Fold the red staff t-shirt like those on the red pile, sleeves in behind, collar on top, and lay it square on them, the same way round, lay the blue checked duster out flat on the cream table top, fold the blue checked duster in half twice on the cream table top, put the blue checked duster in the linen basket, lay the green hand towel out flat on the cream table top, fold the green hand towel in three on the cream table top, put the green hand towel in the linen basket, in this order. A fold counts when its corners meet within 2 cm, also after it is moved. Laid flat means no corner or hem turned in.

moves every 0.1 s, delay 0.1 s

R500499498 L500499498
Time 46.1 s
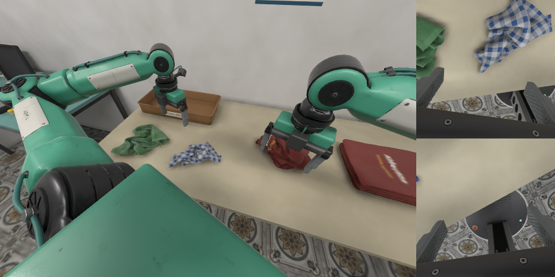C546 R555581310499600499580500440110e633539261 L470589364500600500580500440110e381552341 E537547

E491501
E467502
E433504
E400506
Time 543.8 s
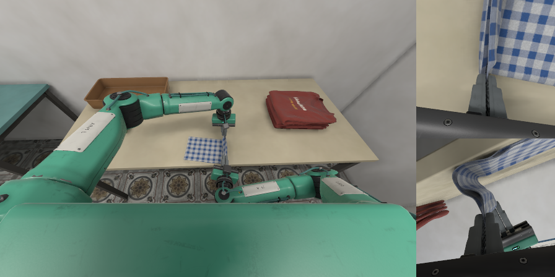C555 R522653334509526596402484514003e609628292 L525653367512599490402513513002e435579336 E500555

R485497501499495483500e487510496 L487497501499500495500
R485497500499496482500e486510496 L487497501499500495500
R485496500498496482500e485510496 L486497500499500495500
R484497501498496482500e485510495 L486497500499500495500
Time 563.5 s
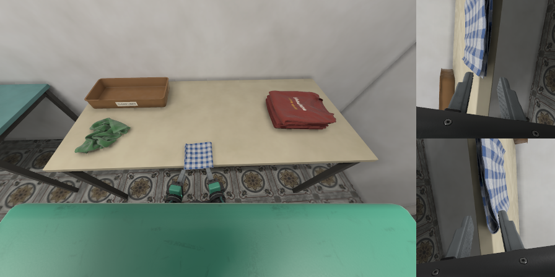C554 R503671322474527593492404526035e589648212 L473671320517527595495596473034e377632246 E500555

R496499507501500501500 L502502509501500499500
R496499508 L502501510e502501508
R497500509 L502499509501500500500e502501509
R497500509 L502499508
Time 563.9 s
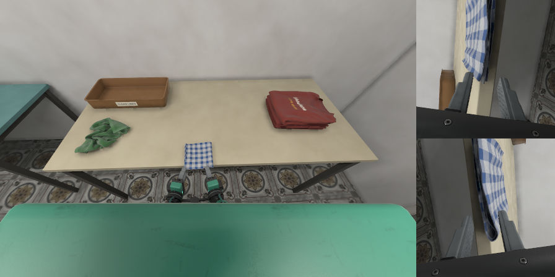C554 R501671325474526593493403525035e587649214 L473671324517526595496597474034e378632248 E500555

R498499508 L502499507
R499498506 L502498506
R499499503 L502497504
R500499501
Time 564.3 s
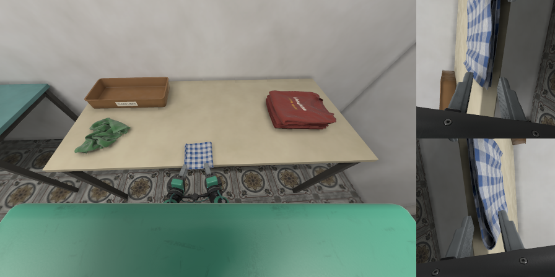C554 R500671328474526593493403525035e585650217 L474671327517526595496597475034e379633250 E500555

hold
hold
hold
R500499499501500500494 L500499499500500500494
hold
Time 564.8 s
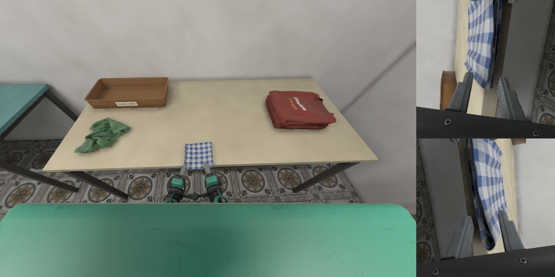C554 R500671329474526593493403525033e585650217 L474671327517526595496597475034e379633250 E500555

R501500499500500500494 L500499499500500500494
hold
R501499500500500500494 L501500499500500500494
R500499500
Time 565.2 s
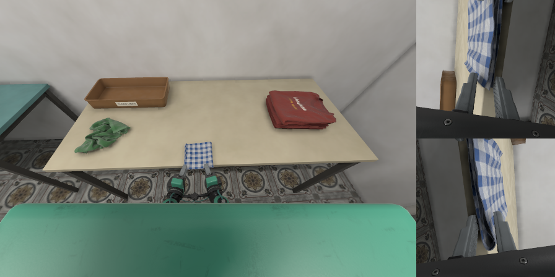C554 R500671329474526593493403525016e585650217 L474671327517526595496597475017e379632250 E500555

R500499499500500500494 L501499500500500500494
hold
R501499499500500500497 L501499499500500500497
hold
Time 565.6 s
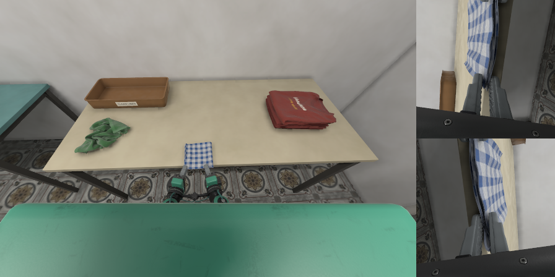C554 R500670329474526593493403525006e585651217 L474671327517526595496597474006e379633250 E500555

R500500499500500500497 L500500499500500501497
R500500499
L500501499500500500500
hold
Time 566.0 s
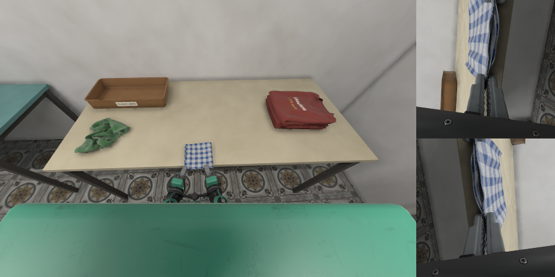C554 R500670329474526593493403525005e585651218 L474670328517525595495597475005e379633251 E500555

hold
R501500499500500500504 L500501499499500501504
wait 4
R500494500496500500500 L500495500496500500500
R501486501492500500500 L500487501492500500500
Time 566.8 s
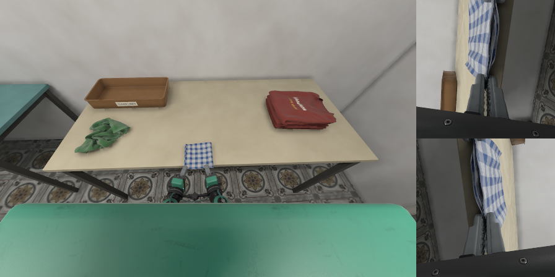C554 R500670329474525593493403524005e585650217 L474670328517525595495597475005e379633250 E500555

R501478503488500499500 L500479503488500499500
R501473505486500499500 L500473505486500499500
R500472507486500499500 L500472507486500500500e494490521
R500472508486500500500 L500472509487500500500
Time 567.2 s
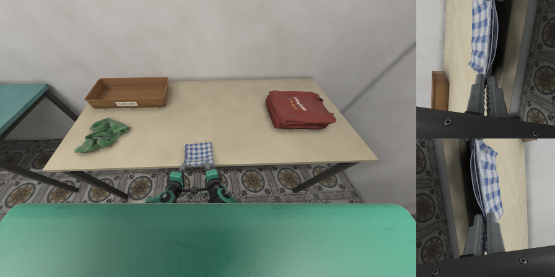C554 R500662330474540588492409540005e586652224 L474663329517540590496591460004e376630254 E500555

R500472509486500500500 L501472509486499499500
R500472509487500499500 L501472510486499499500
R501473511488501499500 L501473511487500500500
R501474513488501500500 L501474513488500500500
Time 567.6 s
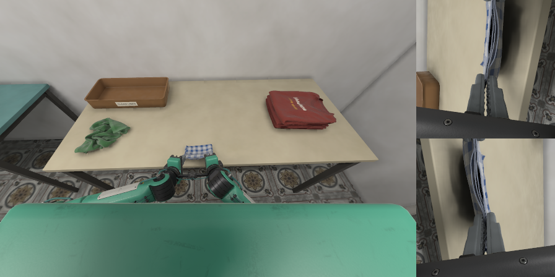C554 R500651334474558578491419557005e581654237 L474651333517558580497581442004e376627264 E500555

R500475516489500500500 L501474515489500499500
R501476518490500500500 L501475517490500499500
R501476518490500500500 L501476519490500500500
R501476518490500499500 L501477519490500500500e506487532
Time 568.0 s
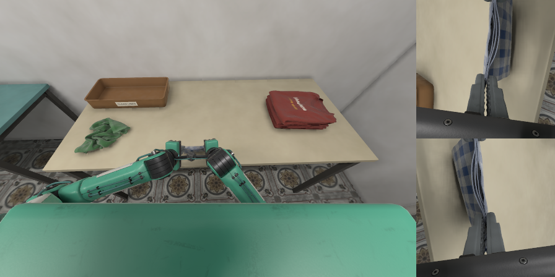C554 R500641340474568568491428569005e571654253 L474641339518569570497572430004e378623277 E500555

R501476519490501499500 L501476519490500499500
R502476519490501500500 L501476518491500499500
R503476520493500500500 L503476519493500500500
R505476520496500500500 L505477520495500500500
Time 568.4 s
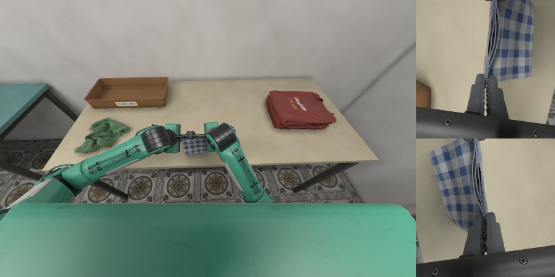C555 R500630349475579556491441580005e560650269 L474630348519579558498560420004e381618289 E500555

R506477521497501500500 L505477521496500500500
R506476521497501500500 L506477521497500500500
R506476521497500500500 L505476521497499500500
R506477521497500500500 L506477521497500500500
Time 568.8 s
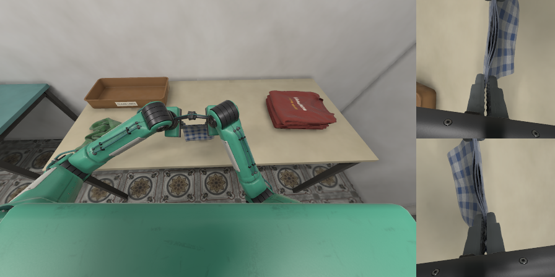C555 R502620359475582551491446583005e555644283 L476620357519583553498554416004e386613300 E500555

R506476520497500500500e489482527 L506476521498500500500
R507475520 L506476520498500500500
R507475519 L507474518
R507474518 L507473518
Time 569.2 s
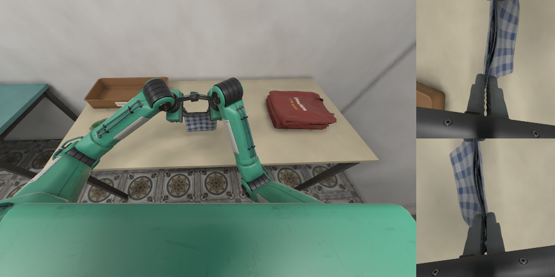C555 R504610368475585547490449586005e551637295 L478611366519585549498551414004e392608309 E500555

R508473518500501500500e511478531 L507474518
R508474518e523474534 L507474518
R508475517e524474531 L508475517
R507477515e518477525 L507477515
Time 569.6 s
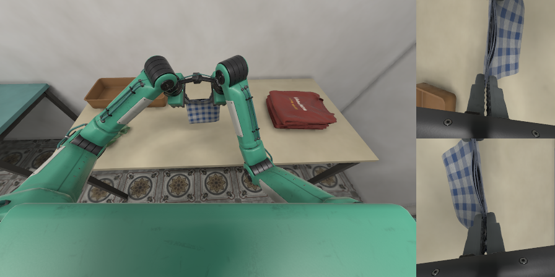C555 R507599376476585547491449586005e555627308 L481600375519585549498550414004e398601317 E500555

R505481511e511482518 L505481511
R503486507e506487512 L503486508
R502492503 L501492503
L501497500
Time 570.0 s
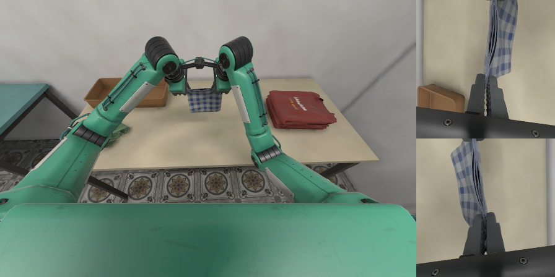C555 R508592381476585547491449586005e560619316 L483592380519585549498550414004e402596321 E500555

hold
R501499499
hold
hold
